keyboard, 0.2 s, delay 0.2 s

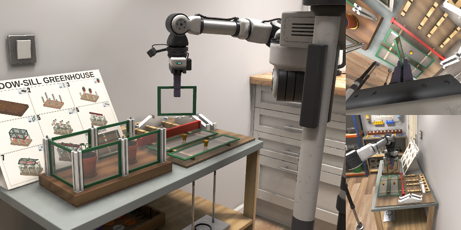R 16 247 1268, 0 100 1, -8 -1 100, 3. Base. Camera 446, 0 25 97, 100 -1 0

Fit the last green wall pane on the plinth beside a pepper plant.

> a7 r7 s33 e9 x3
